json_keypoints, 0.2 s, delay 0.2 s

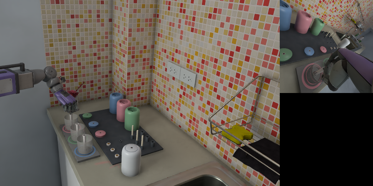R 627 -81 99, 0 0 -100, 28 -96 0, 0, tips 18 38 104, 20 55 103, 7 32 72, -8 29 66, -17 31 58. Base. Camera -36 -1105 746, 70 59 -40, 66 -75 5
{"arm": {"points": [627.0, -80.7, 219.4, 624.4, -71.4, 99.4, 629.9, -90.6, 99.4], "thumb": [18.0, 37.7, 103.7], "index": [20.0, 55.5, 103.5], "middle": [6.8, 32.4, 72.3], "ring": [-8.0, 28.8, 65.9], "little": [-17.0, 31.3, 58.1]}, "base": [0.0, 0.0, 0.000]}

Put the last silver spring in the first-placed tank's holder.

{"arm": {"points": [627.0, -80.3, 215.5, 624.3, -71.0, 95.5, 629.8, -90.2, 95.5], "thumb": [18.1, 39.9, 101.8], "index": [20.0, 51.9, 101.0], "middle": [6.8, 32.4, 72.1], "ring": [-8.2, 28.9, 64.1], "little": [-16.4, 31.3, 59.0]}, "base": [-0.1, -0.1, 0.000]}
